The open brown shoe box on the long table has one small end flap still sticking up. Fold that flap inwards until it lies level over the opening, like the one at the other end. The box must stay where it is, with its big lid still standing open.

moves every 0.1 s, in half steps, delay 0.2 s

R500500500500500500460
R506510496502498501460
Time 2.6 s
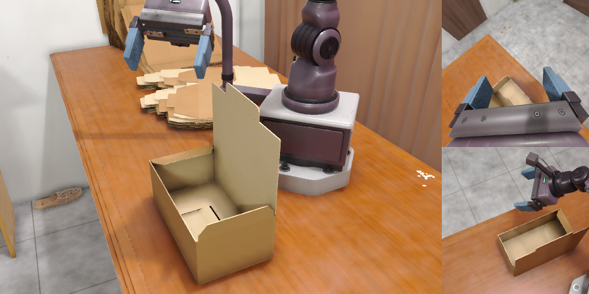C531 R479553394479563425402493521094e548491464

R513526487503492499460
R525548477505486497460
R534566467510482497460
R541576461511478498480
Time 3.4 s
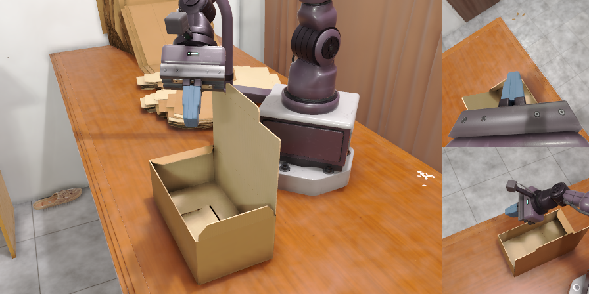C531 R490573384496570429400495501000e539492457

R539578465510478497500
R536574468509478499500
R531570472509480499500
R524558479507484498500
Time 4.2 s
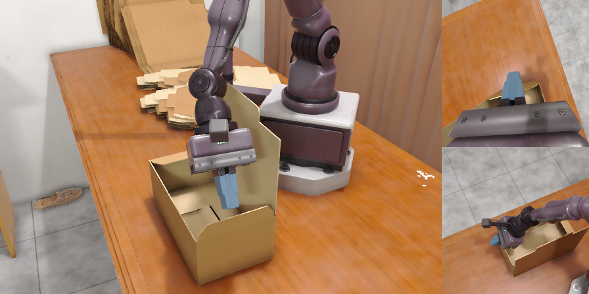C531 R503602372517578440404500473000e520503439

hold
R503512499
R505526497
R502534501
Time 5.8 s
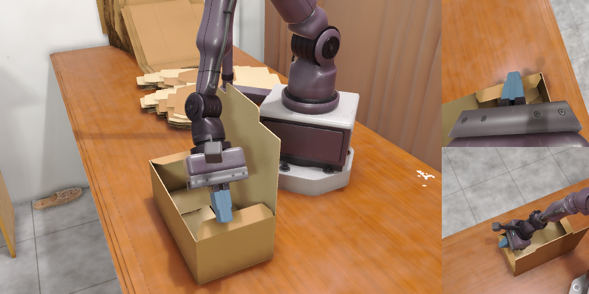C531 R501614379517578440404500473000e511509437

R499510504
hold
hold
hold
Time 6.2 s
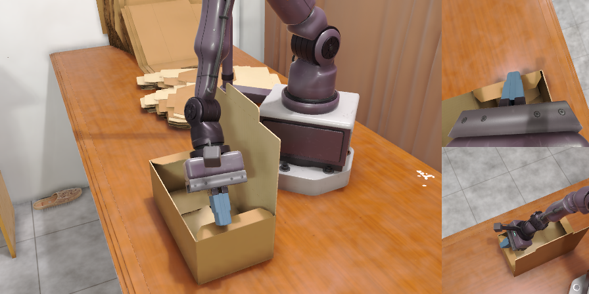C531 R500616380517578440404500473000e509510437

R500484500500500500540
R497464501500500500540
R493444508500500500540
R491430514500500500540
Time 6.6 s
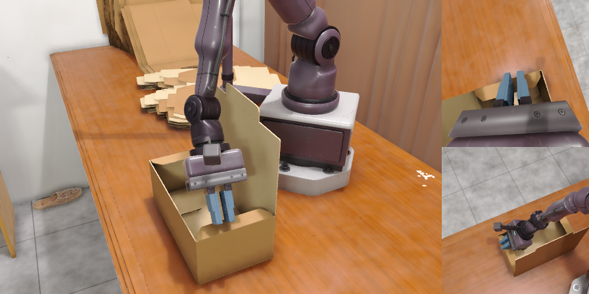C531 R500614380517578440404500473021e510510437

R487424519500500500540
R484426522500500500524
R482434521
R483442520
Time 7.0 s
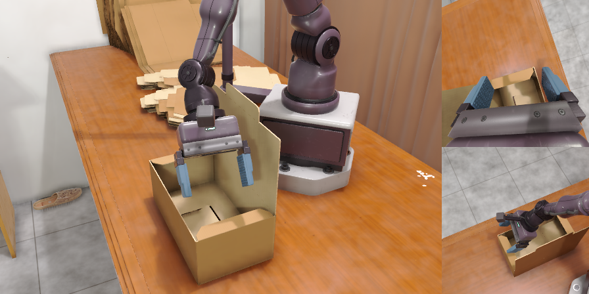C531 R498599383517578440404500473094e520501443

R486456516
R489470513
R496484507
hold
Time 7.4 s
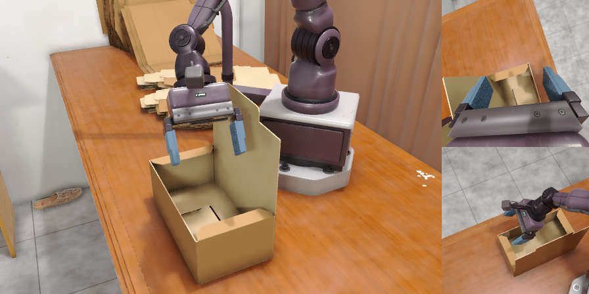C531 R494588387517578440404500473094e527497449

hold
hold
hold
hold
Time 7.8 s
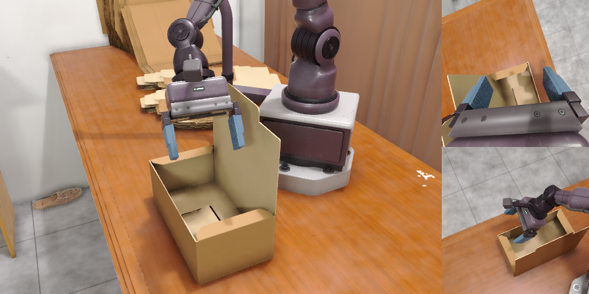C531 R494586388517578440404500473094e529496450

hold
hold
hold
hold
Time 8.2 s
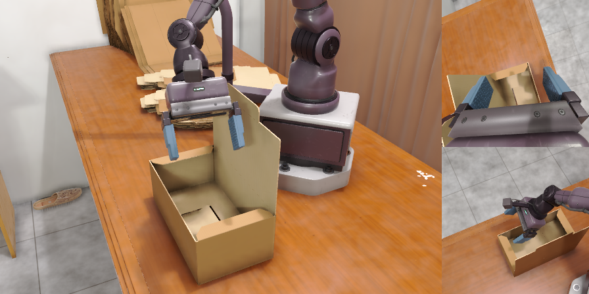C531 R494586388517578440404500473094e529496450

hold
hold
hold
hold
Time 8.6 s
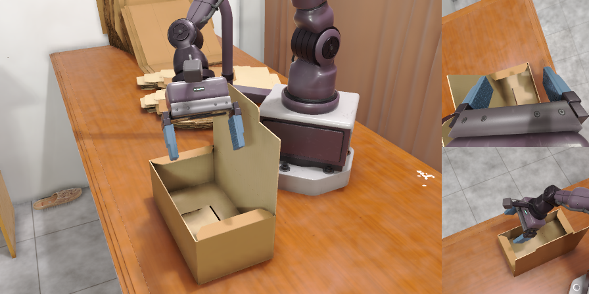C531 R494586388517578440404500473094e529496450

done
